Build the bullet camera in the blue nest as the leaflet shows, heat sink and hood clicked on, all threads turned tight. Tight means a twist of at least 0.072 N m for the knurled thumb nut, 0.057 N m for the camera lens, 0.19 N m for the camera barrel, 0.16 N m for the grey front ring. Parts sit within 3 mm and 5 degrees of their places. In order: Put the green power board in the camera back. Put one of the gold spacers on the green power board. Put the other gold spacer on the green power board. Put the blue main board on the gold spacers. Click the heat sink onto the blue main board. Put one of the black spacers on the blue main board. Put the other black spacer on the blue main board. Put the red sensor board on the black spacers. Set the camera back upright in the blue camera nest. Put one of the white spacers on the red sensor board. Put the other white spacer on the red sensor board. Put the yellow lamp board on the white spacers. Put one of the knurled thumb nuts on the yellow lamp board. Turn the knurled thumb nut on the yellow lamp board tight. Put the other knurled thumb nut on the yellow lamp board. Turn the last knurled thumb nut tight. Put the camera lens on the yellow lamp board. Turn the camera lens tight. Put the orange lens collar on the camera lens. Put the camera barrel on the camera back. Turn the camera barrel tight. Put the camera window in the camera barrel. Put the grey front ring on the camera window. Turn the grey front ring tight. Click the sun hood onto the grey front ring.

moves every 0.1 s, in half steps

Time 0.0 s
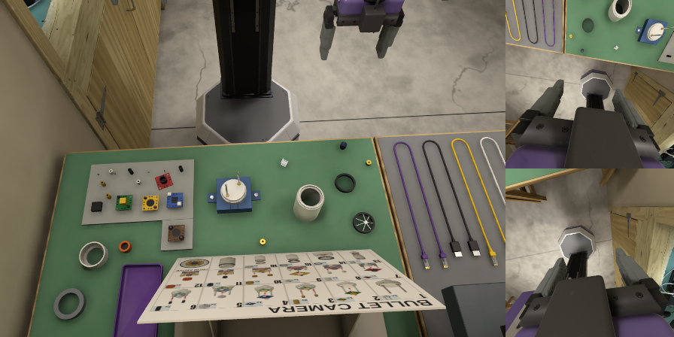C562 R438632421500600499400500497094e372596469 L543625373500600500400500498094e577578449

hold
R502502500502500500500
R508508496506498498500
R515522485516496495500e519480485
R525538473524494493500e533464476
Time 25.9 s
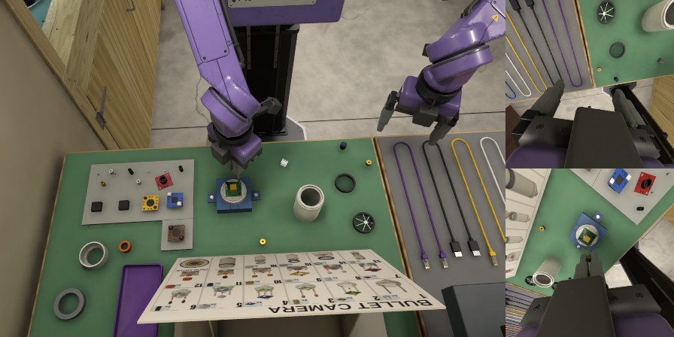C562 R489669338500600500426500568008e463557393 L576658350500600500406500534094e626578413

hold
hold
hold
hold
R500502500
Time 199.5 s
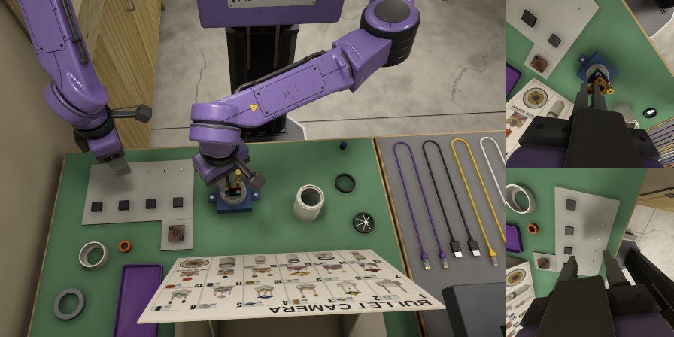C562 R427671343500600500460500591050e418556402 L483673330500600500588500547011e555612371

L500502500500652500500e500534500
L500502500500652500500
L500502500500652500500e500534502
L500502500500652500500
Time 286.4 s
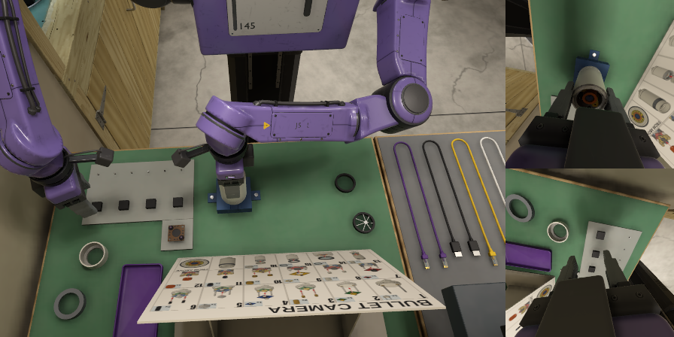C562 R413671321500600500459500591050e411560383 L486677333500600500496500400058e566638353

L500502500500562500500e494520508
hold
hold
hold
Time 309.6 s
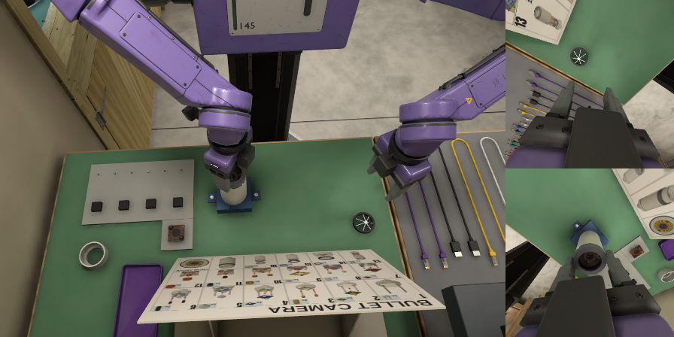C562 R486669333499600500443499418059e428563366 L564671328500600500460500592056e630608379

R500502500498660500500
R500502500498660500500
R500502500498658500500e582458536
R500502498498658500500
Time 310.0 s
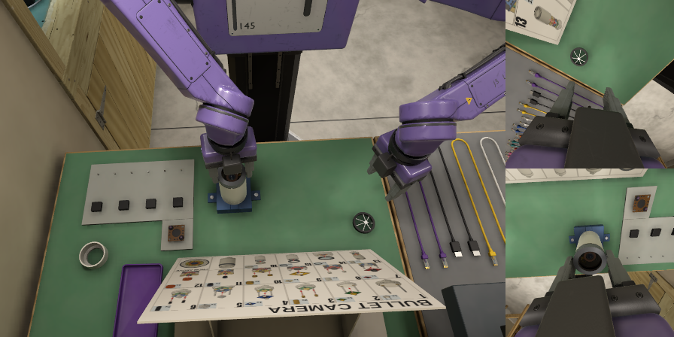C562 R486669334499600500400499493059e441555372 L564670328500600500460500592056e630608379

R500502498498658500500
R502502498498660500500
R502502498498660500500e584484536
R502502498498660500500
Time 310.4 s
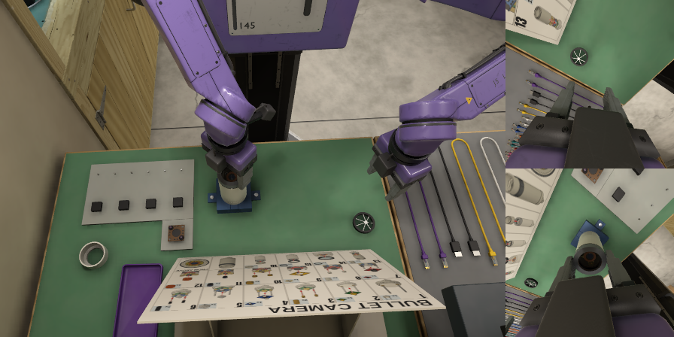C562 R486669334499600500432500573059e454551378 L564670328500600500460500592056e630608379

R502502498498658500500
R502502496498658500500e568498531
R502502496498650500500e553502523
R502502498498610500500
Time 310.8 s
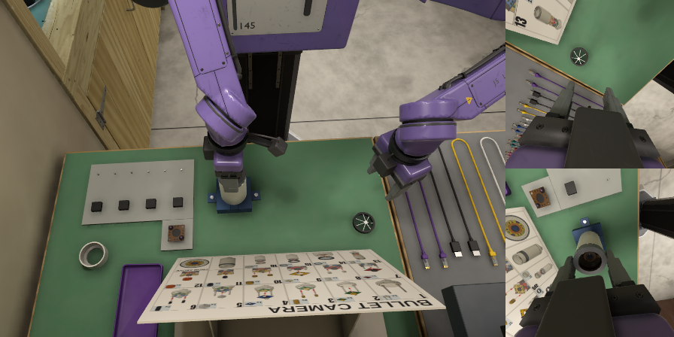C562 R486669333499600500513500599059e465550383 L564670328500600500460500592056e630608379

R500502498498562500500
hold
hold
hold
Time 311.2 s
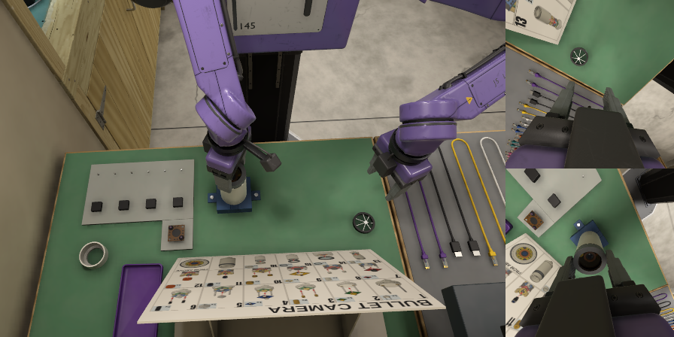C562 R486669333499600500539500592059e467550384 L564670328500600500460500592056e630608379

hold
R500500498498452500510
R500500498500404500508
R500500500500366500500
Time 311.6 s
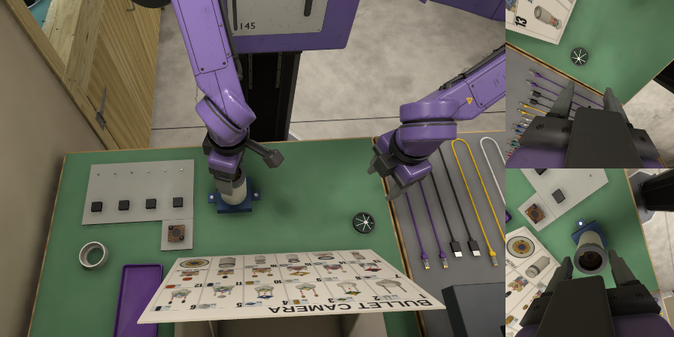C562 R486669333499600500530500596069e465550383 L564670328500600500460500592056e630608379

R498500502502352500500e426504466
R498498502502350500500
R500500502502348500500
R500500500500350500500e420518462
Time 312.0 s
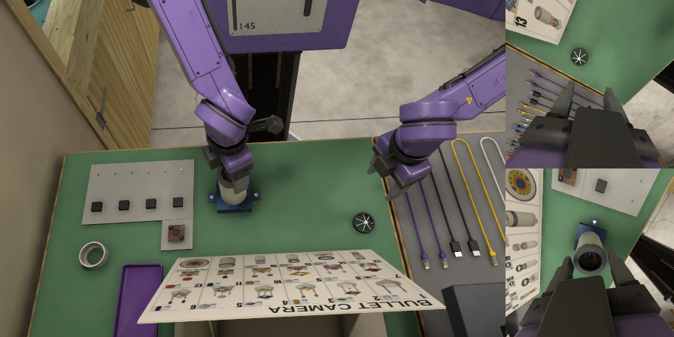C562 R486669333499600500451499587067e453551378 L564670328500600500460500592056e630608379

R500500500500348500500
R500500500500350500500
R500500500502350500500e422538462
R500500500502350500500
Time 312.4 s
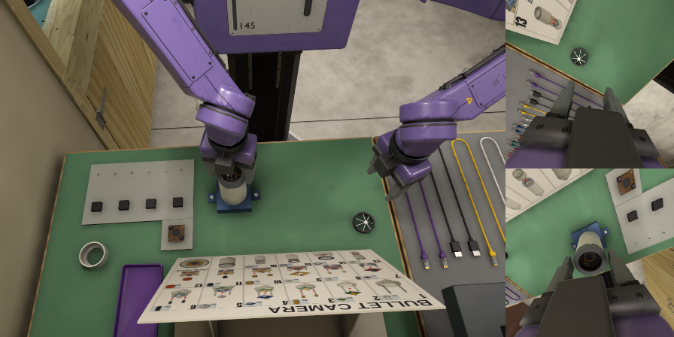C562 R486669333499600500401499510067e441555372 L564670328500600500460500592056e630608379

R500500498502350500500e424548464
R500500498500348500500
R500500498500348500500e432554467
R500500500500348500500
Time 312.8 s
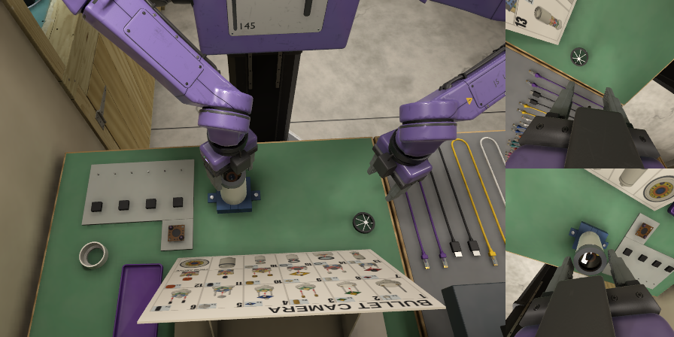C562 R486669333499600500420499440067e429563366 L564670328500600500460500592056e630608379

R498500500500350500500e441560473
R498500500502350502500
R498500500502350502500e453560478
R500500500502350500500
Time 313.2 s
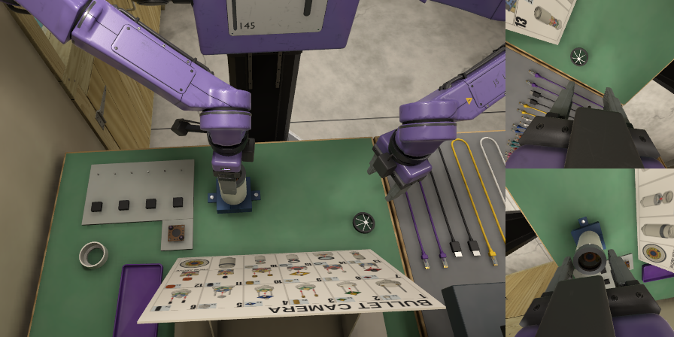C562 R486669333499600500502500400067e420572362 L564671328500600500460500592056e630608379

R500500500502350500500
R500500500500348500500e465554486
R500500500500348500500
R500500502502348500500
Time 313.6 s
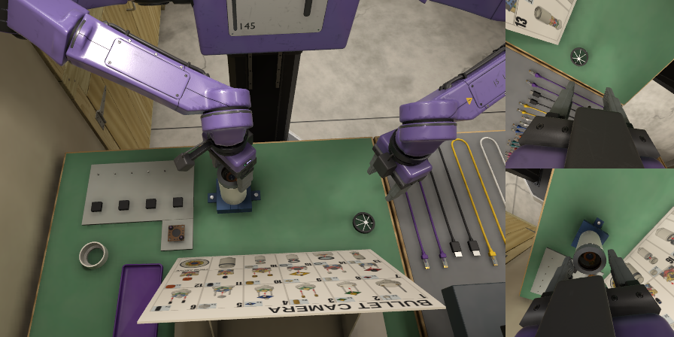C562 R486669333499600500576501435067e414581359 L564670328500600500460500592056e630608379

R500500500502350500500e475552489
R500500500502350500500
R500500500502364500488
R500500500500442500500e492520496
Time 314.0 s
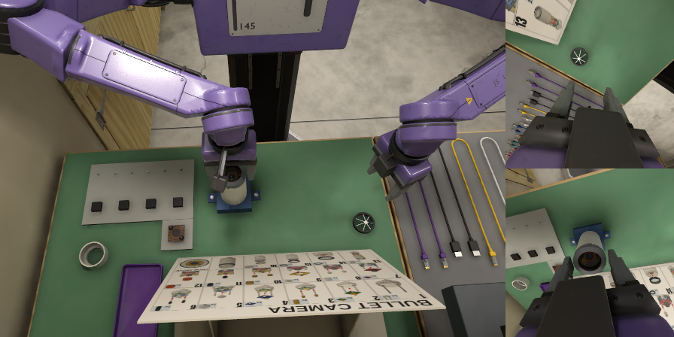C562 R486669333499600500600501503067e411589358 L564671328500600500460500592056e630608379

R500502500500532500500
R500502500498606498500
R500502500498640500500e516458507
R500502500498650500500
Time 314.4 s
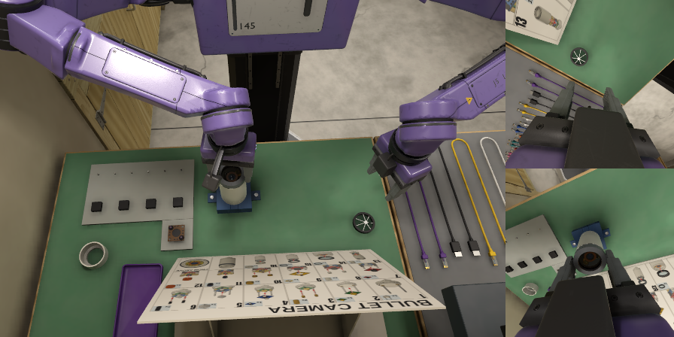C562 R486669333499600500598501479058e412586358 L564670328500600500460500592056e630608379

R502502500498650500500
R500502500498652500500e527450513
R500502500498652500500
R500502500498652500500
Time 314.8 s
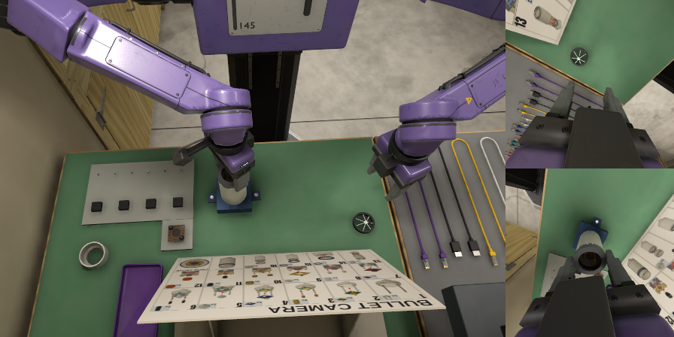C562 R486669333499600500550501413058e416578360 L564671328500600500460500592056e630608379

R502502500498652500500e539446518
R502502500498652500500
R500502498498652500500e547448520
R500502498498652500500
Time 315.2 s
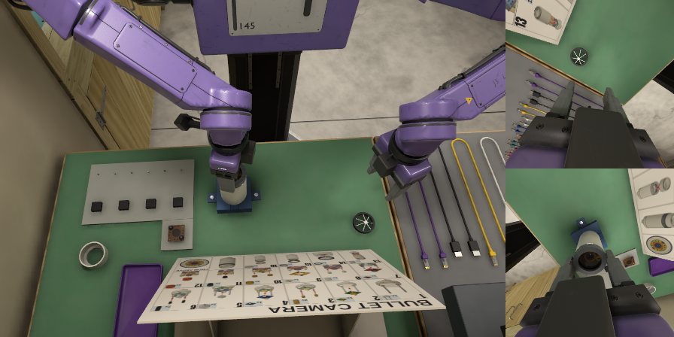C562 R486669333499600500468500405058e423569363 L564670328500600500460500592056e630608379

R500502498498652500500e557446525
R500502498498652500500
R500502498498652502500e570448532
R500502498498652502500
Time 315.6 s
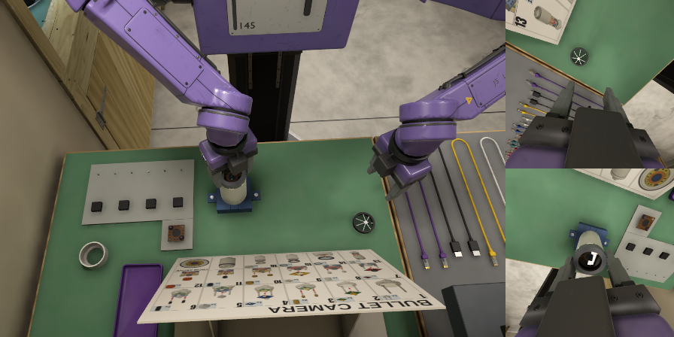C562 R486669333500600500412500452058e432560368 L564670328500600500460500592056e630608379

R500502498498652502500e578456534
R500500498498652502500
R500500498498652502500
R500500498498650500500e580472536
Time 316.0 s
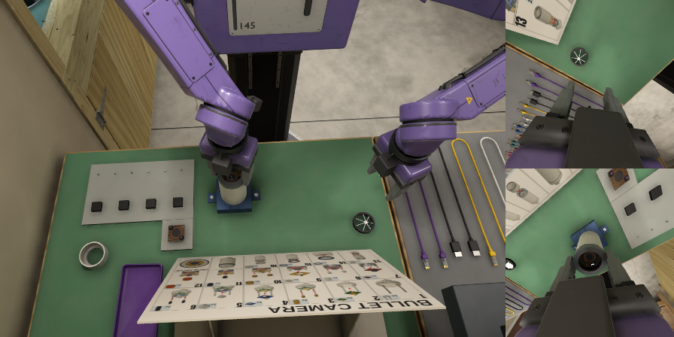C562 R486669333499600500406499534058e445553373 L564670328500600500460500592056e630608379

R500500498498650500500
R500500498498650500500
R500500498498652500500e574490536
R500500498498652500500
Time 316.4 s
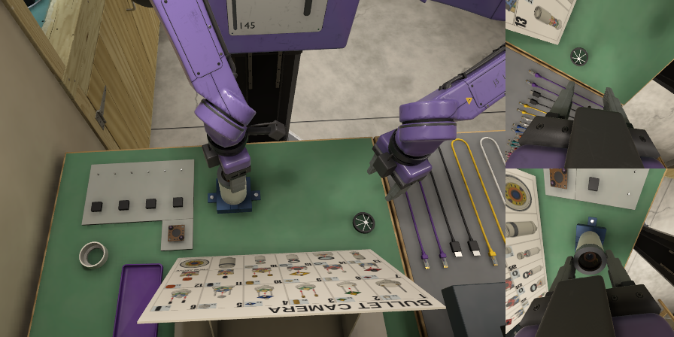C562 R486669333499600500473500596058e458550379 L564670328500600500460500592056e630608379

R500500498498644500500
R500500498498604500500
hold
hold
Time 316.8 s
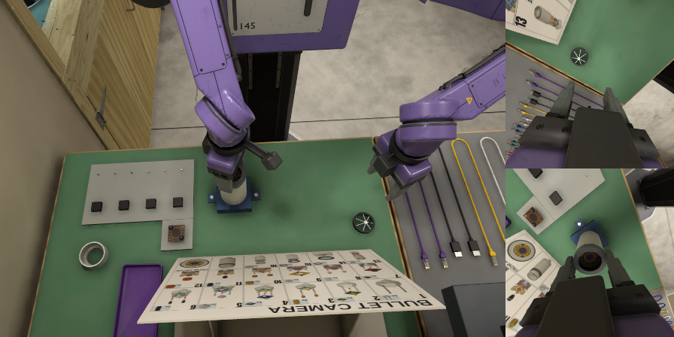C562 R486669333499600500537500593058e466550383 L564670328500600500460500592056e630608379

hold
hold
hold
R500500500498454502510e477498489
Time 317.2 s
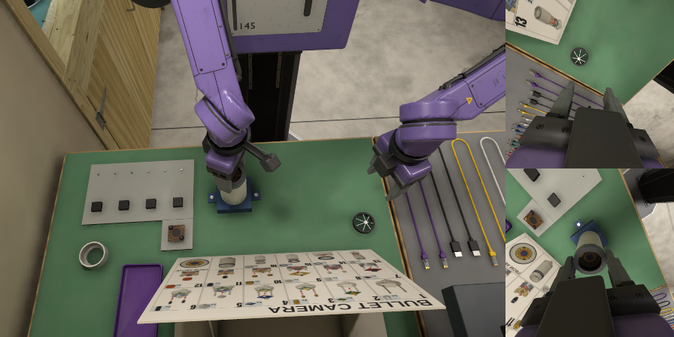C562 R486669333500600500538500592058e467550384 L564670328500600500460500592056e630608379

R500500500498406502509
R500500500500368500500
R498500500502354500500
R498500500502350500500
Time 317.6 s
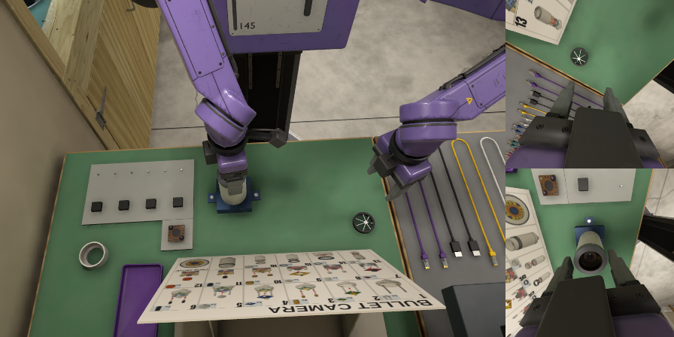C562 R486669333499600500481500598067e458550380 L564671328500600500460500592056e630608379

R500500500500350500500e424516466
R500500500500348500500
R500500500502348500500
R500500500502350500500e420532462
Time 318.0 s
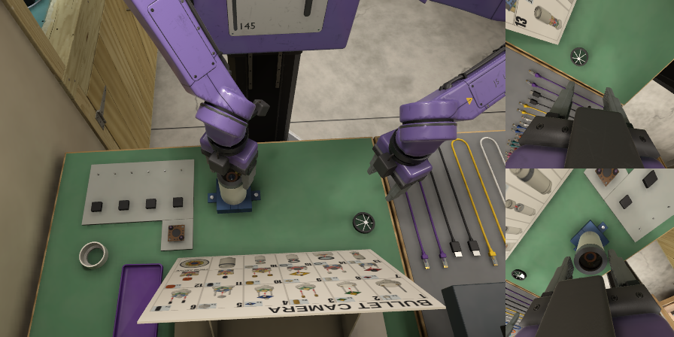C562 R486669333499600500409499541067e446553374 L564671328500600500460500592056e630608379

R500500500502350500500
R500500500500350500500e422542464
R500500500500350500500
R500500500500350500500e428552468
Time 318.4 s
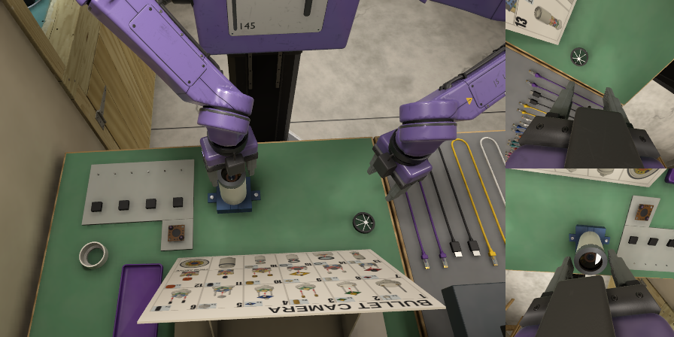C562 R486669333499600500409499459067e434559368 L564670328500600500460500592056e630608379

R498500500502350502500
R498500500502350502500e438558471
R500500500502348500500
R500500500502348500500
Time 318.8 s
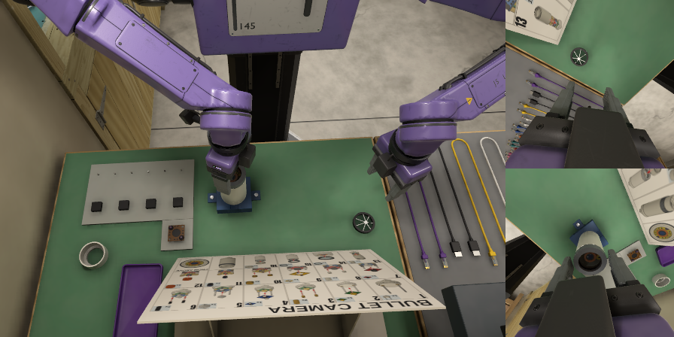C562 R486669333499600500471500404067e423568363 L564671328500600500460500592056e630608379

R500500500500348500500e453558478
R500500500500350500500
R500500500502350500500
R500500500502350500500e467556486
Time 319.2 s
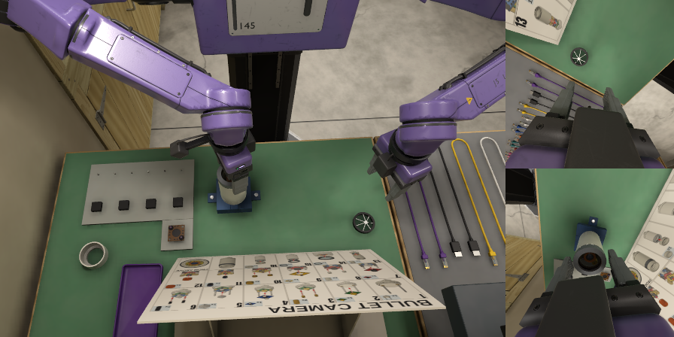C562 R486669333499600500552500414067e417577360 L564670328500600500460500592056e630608379

R500500500502348500500
R500500500502348500500
R500500500502348500500e475550489
R500500500502348500500
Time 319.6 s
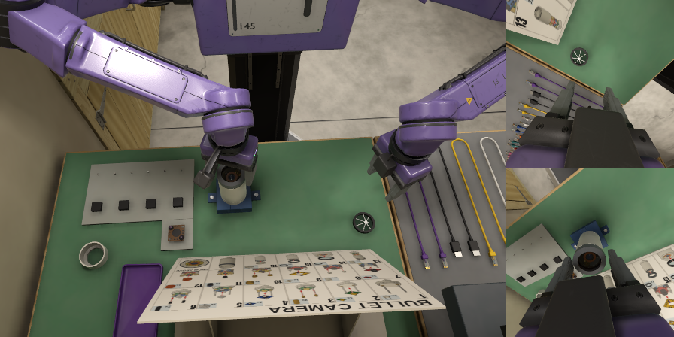C562 R486669333499600500596501472067e412585358 L564670328500600500460500592056e630608379

R500500500502364498488
R500502500500442500500e492520496
R500502500498534500500
R500502502498606500500
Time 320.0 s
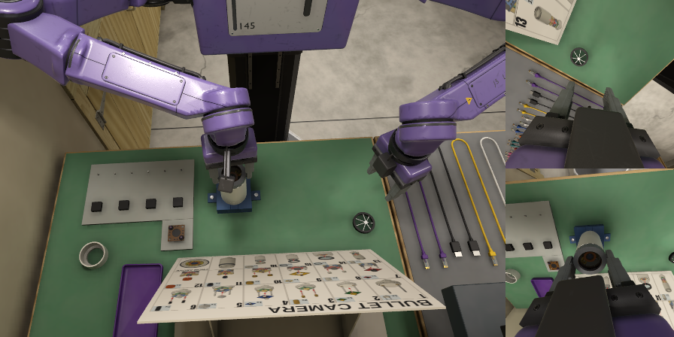C562 R486669333499600500600501509058e410590357 L564670328500600500460500592056e630608379

R500502500498640500500e515456509
R500502500498650500496
R500502500498652500500e522456509
R500502500498652500500
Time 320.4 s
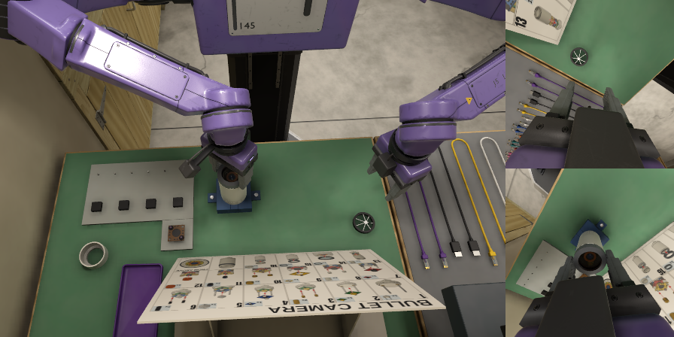C562 R486669333499600499581501441058e414582359 L564670328500600500460500592056e630608379

R500502500498652500500
R500502500498652500500e535448514
R500502500498652500500
R500502498498652500500
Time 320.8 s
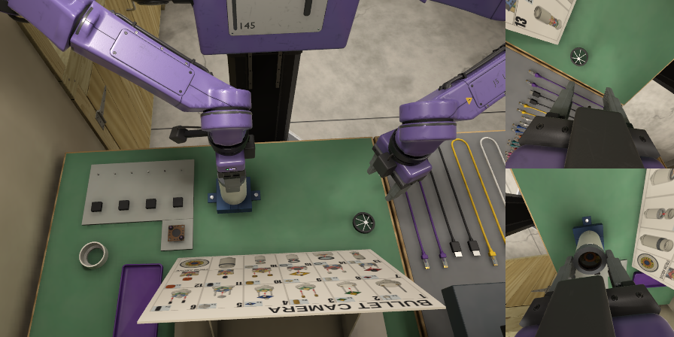C562 R486669333499600500499500400058e419574361 L564671328500600500460500592056e630608379

R500502498498652498500e547446522
R500502498498652500500
R502502498498652500500e555448525
R500502498498652500500
